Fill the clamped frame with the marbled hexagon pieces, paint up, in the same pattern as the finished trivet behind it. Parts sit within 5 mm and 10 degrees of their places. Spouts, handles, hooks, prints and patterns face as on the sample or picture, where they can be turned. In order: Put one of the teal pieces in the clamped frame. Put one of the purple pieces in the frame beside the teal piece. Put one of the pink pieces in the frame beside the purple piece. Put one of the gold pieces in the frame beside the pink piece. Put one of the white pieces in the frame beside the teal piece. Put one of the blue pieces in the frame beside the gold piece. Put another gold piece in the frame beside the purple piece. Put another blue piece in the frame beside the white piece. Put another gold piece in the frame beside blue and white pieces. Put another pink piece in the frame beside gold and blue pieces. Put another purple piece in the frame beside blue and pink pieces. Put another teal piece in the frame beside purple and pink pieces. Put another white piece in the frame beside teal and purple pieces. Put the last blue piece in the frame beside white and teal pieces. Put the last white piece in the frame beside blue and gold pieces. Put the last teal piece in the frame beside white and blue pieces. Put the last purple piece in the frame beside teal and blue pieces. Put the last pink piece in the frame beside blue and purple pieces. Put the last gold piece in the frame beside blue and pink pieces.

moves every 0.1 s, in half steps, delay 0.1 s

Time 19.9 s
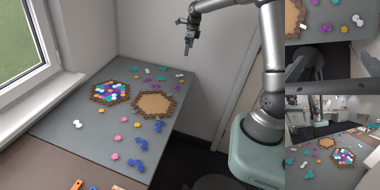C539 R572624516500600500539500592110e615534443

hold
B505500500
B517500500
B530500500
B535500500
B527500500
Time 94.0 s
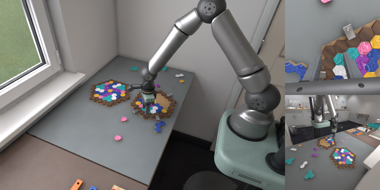C539 R508678444497600499469500595041e565545437

R402504474503434497500
R405508473501436499500
R425516481501448499500
R448520488503464500500
R474514493501482501500
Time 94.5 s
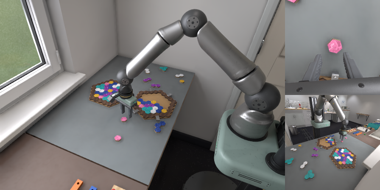C539 R484680437500600500422501563041e552559440

R493504499
hold
hold
R501510499500490500500
R501518499500482500500
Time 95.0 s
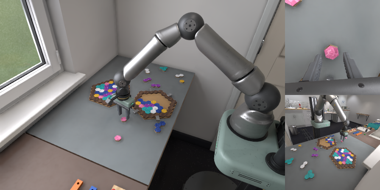C539 R482681437500600500419500559041e550562440

R500522500500488500500
R500520500500496500500
R500512500
hold
hold
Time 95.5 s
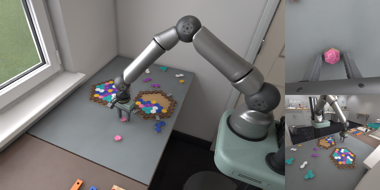C539 R482686437500600500414500552041e548565441

R500500500500500500478
hold
hold
hold
hold
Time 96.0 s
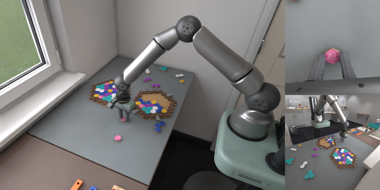C539 R482686437500600500414500552028e548565441

hold
R500478500
R504458501
R530458511500506500500
R558472523500512500500
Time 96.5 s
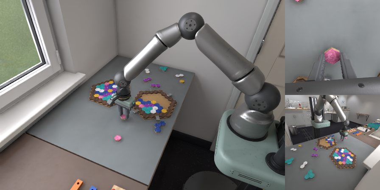C539 R483680437500600500415500552028e550562440

R581482533500516500500
R597490536499518499500
R604496540499518499500
R605500542500518500500
R604500540500520500500
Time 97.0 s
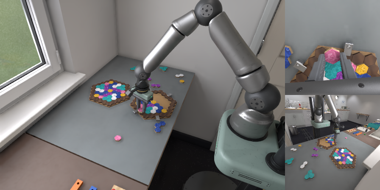C539 R508677447500600500424500565028e564550443

R601500540500520497500
R603504542500520497500
R600510539500518500500
R579516532500514500500
R552520520500510500500
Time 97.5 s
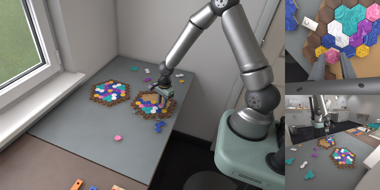C539 R536679458500600500437500578028e578541446

R526514510
R509504502
hold
hold
R500500500
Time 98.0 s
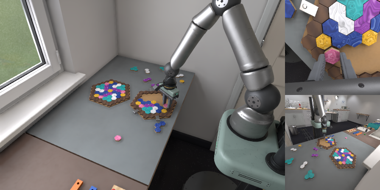C539 R541681460500600500440500580028e580542448

R500504500
R500508500500502500500
R499508501
R499506501
R499504499
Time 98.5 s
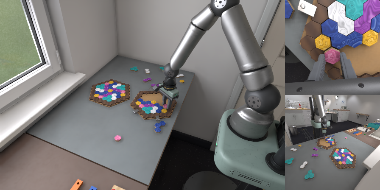C539 R541682460500600500440500580028e579542448

R499504499
R497506500
R499508501
R501508499
R503506497
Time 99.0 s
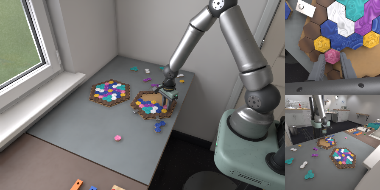C539 R540684460500600500440500580028e578543449

R501504499
hold
hold
R500500500500500500510
R501500499500500500506
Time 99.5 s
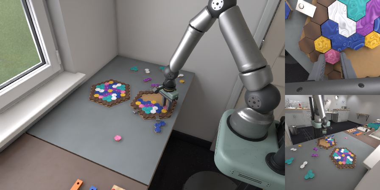C539 R540685460500600500440500580028e577544449

hold
R500500500
hold
hold
hold
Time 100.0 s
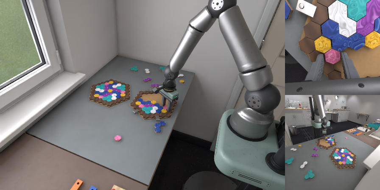C539 R541685460500600500440500580034e577544448

hold
R500486500
R499472504500500500507
R493470529500502500500
R484478556500506500500e527506527
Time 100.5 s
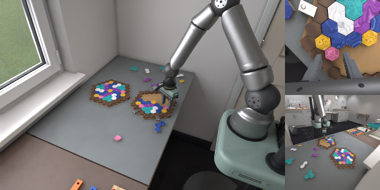C539 R540681461500600500440500580041e580542448

R477486579500508500500
R472492593500508500500
R469498599500510500500
R471500601500510500500
R472500599500510500500
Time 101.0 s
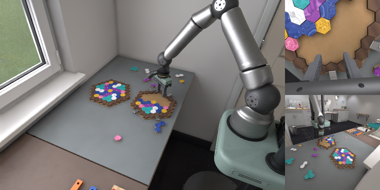C539 R533678484500600500447500585041e584548458

R472500599500510500500
R471504598500508500500
R471508595501508501500
R477516576503508500500
R486520552503506500500
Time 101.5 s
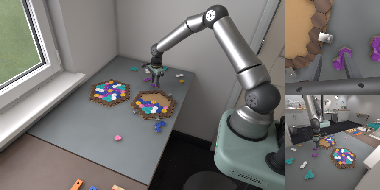C539 R525679511500600499455501589041e583562469

R493514526
hold
R500498500500500500500
hold
hold
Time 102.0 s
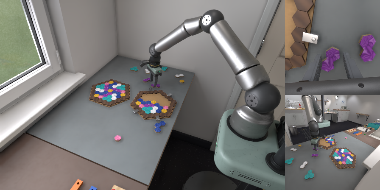C539 R524681515500600500456500590041e581567472

R500510500
R499518501
R499522501
R500520500
R501514499
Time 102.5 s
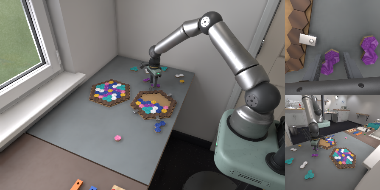C539 R524685516500600500456500590041e580569473

hold
R499500499
R500500500500500500478
R500500500
hold
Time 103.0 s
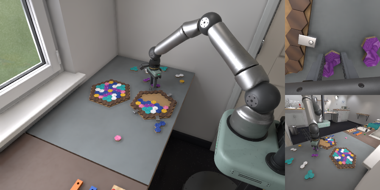C539 R524686516500600500456500590029e579570473

hold
hold
hold
R500476500
R501456496500502500500
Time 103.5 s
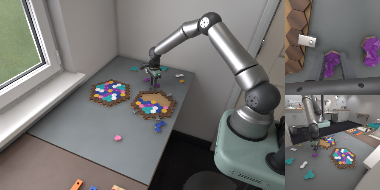C539 R524686515500600500456500590028e579570473

R504458474500516500500
R507472447500530500500
R510484423500542500500
R513492409500550500500
R514496404499554499500
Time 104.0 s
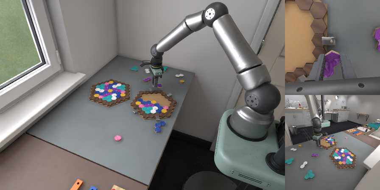C539 R526678502500600500481500598028e580558465

R514498404499554499500
R514504404500554500500
R513508409500552500500
R509516427499542499500
R507520450499528499500
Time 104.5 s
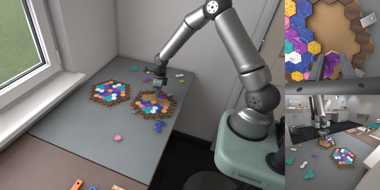C539 R530678477500600501530499595028e574546449

R504514474500514500500
hold
hold
hold
hold
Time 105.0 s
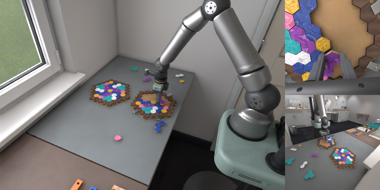C539 R530681472500600500539500592028e572546446

R499504501
R499508501
R500512500
R500512500
R500510500
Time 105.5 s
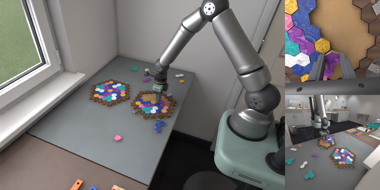C539 R530683472500600500539500592028e571547447

R500506497
R500502494
hold
hold
R500500500499500501510
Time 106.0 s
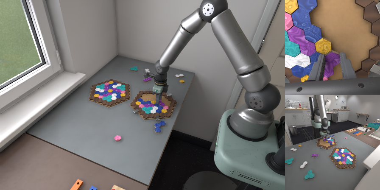C539 R530684472500600500539500592028e570548447

R500500500499500501506
R500500500
hold
hold
hold
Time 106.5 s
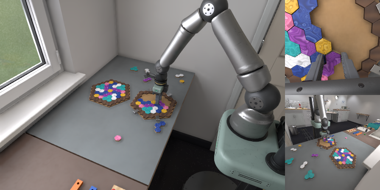C539 R530684472500600500539500592034e570548447

hold
R500486500
R500472506500500500538
R504474528
R510482555501500501500
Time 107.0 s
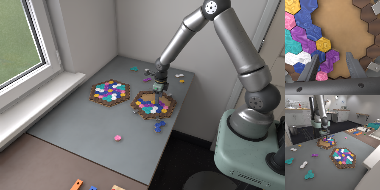C539 R530680473500600500539500592067e572546446

R515490579
R517494591500500503500
R517498597502500504500
R519500598e531528549
R518500600503500503500
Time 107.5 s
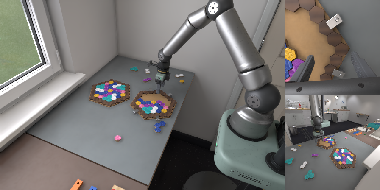C539 R534678496497600501539500592072e579549456

R518500600502502504500
R517500597502500504500
R517502597
R517500597503500503500
R517500597502502504500
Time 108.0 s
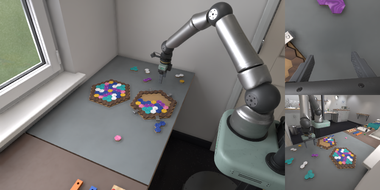C539 R539678523495600502539500592072e586559469

R519500598502502504500
R518502600503500503500
R516500598503500503500
R519500598502500504500
R519504598502500504500
